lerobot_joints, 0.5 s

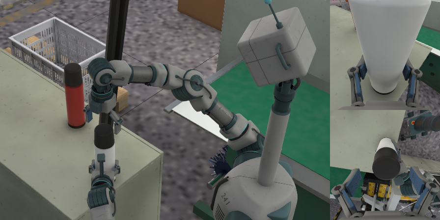R joints 136 3 -115 45 -45 109 145, 518 -59 248, 1 -2 -100, -96 28 -1, 96. L joints 75 34 -66 104 -80 35 -19, 518 -63 73, 22 -94 -26, -97 -23 0, 65. Torso joints 498. Base. Camera 94 1214 1417, 14 -76 -63, -98 -21 4
{"right_j1.pos": 135.9, "right_j2.pos": 3.2, "right_j3.pos": -114.9, "right_j4.pos": 44.7, "right_j5.pos": -45.0, "right_j6.pos": 109.4, "right_j7.pos": 144.8, "right_grip.pos": 100, "left_j1.pos": 74.9, "left_j2.pos": 34.4, "left_j3.pos": -65.7, "left_j4.pos": 104.2, "left_j5.pos": -80.0, "left_j6.pos": 34.7, "left_j7.pos": -18.9, "left_grip.pos": 68, "t1.pos": 498.1, "forward.pos": 0.0, "left.pos": 0.0, "turn_left.pos": 0.0}

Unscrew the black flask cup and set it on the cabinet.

{"right_j1.pos": 135.4, "right_j2.pos": 8.4, "right_j3.pos": -117.6, "right_j4.pos": 59.7, "right_j5.pos": -43.9, "right_j6.pos": 99.0, "right_j7.pos": 164.4, "right_grip.pos": 100, "left_j1.pos": 74.9, "left_j2.pos": 34.5, "left_j3.pos": -65.7, "left_j4.pos": 104.3, "left_j5.pos": -80.0, "left_j6.pos": 34.7, "left_j7.pos": -18.8, "left_grip.pos": 57, "t1.pos": 498.1, "forward.pos": 0.1, "left.pos": -0.2, "turn_left.pos": 0.0}
